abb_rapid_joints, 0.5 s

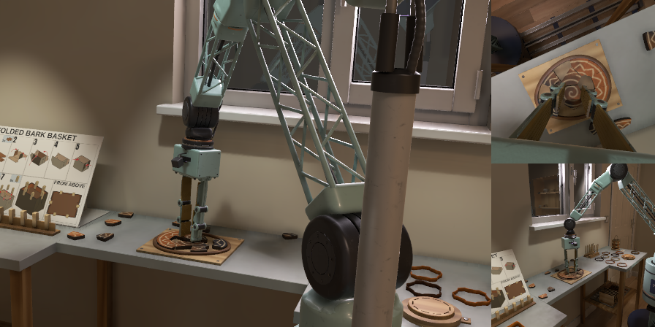R joints 47 37 106 6 38 -111, 550 -525 52, 3 6 -100, 86 -51 0, 43. Torso joints 17. Base. Camera -63 946 586, 29 -93 -21, -95 -31 5
MoveAbsJ [46.9,36.9,106.1,5.8,38.4,-111.0], vmax, fine, tool0;
g_MoveTo 42.9;
Set_torso [16.8];
Set_base [0.0,0.0,0.0];

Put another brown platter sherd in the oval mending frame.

MoveAbsJ [47.1,37.3,106.2,6.4,37.8,-111.5], vmax, fine, tool0;
g_MoveTo 53.1;
Set_base [-0.2,0.0,0.0];
